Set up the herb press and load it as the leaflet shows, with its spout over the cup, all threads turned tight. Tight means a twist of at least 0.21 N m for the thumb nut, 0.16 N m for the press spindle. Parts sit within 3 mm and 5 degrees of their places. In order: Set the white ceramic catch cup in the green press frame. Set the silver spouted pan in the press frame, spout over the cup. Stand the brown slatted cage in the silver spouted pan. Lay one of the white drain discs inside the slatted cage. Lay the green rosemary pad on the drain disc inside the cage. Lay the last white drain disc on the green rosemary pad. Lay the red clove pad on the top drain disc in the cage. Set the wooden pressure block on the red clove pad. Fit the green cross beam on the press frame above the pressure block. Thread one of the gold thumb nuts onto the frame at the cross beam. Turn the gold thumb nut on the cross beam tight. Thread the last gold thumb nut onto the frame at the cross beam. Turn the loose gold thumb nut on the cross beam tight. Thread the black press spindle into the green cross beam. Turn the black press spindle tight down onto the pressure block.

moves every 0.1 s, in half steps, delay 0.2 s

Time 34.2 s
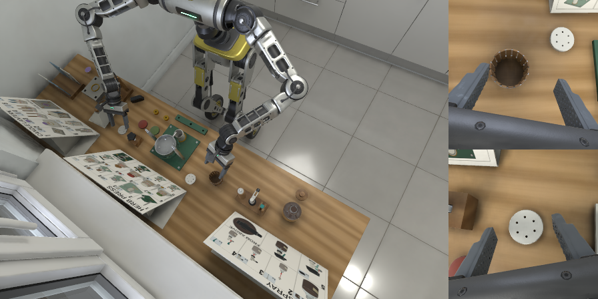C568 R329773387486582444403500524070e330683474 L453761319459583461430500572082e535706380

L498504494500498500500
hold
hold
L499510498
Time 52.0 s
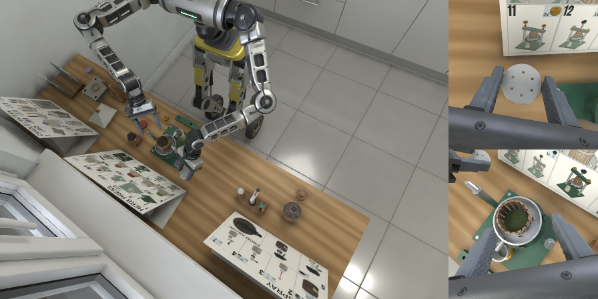C568 R384736365512582444402500478069e340671452 L419751319456582463435500576049e507711371

R439548562500506500500e466522567 L472410536502512499500
R441554561502506499500e472522562 L465422550500512500500
R444556555502506499500 L455446562500512500500
R447560553500506500500 L446470574500512500500
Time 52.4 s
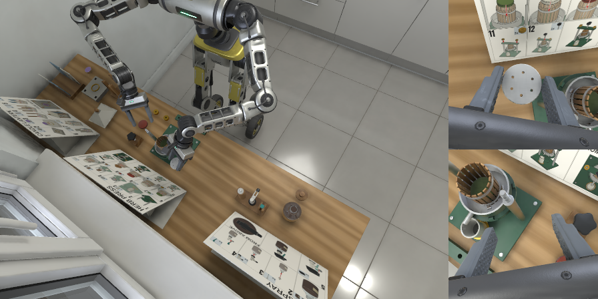C568 R372745377510582443402500482069e332675466 L413734326453582467442500582049e505705368

R448566550500506500500 L442500579500512500500
R451570548500506500500 L444526578500512500500
R459568542 L451544568501512502500
R467564533500504500500e499522521 L460548556501512502500
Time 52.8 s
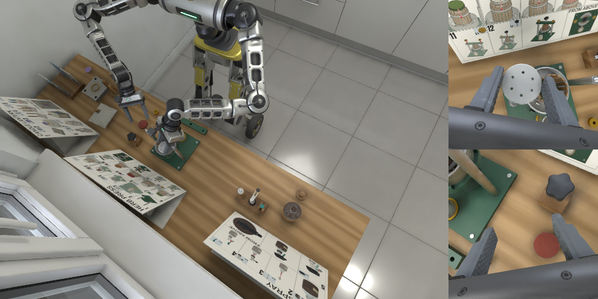C568 R359761389508582443401500487069e329682478 L400734345450582472451500587049e497707368

R480552520500504500500 L474544538500508500500
R490538510500504500500 L484534522500506500500
R495520504 L494518509
L500506503
